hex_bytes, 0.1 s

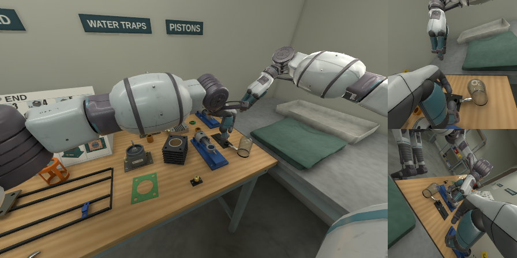R 262 275 618, -27 93 25, -76 -4 -65, 20, tips 22 30 153, 23 86 155, 8 54 93. L 148 338 467, 12 99 -5, -46 1 -89, 11, tips 24 -36 133, 26 -81 135, 8 -54 93. Base. Camera 416, 0 55 84, 100 0 0

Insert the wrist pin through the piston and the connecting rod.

800800800800800800D528008008008008008008008008008367C087C7FA80F84CE70800800800800800800800800800800800800
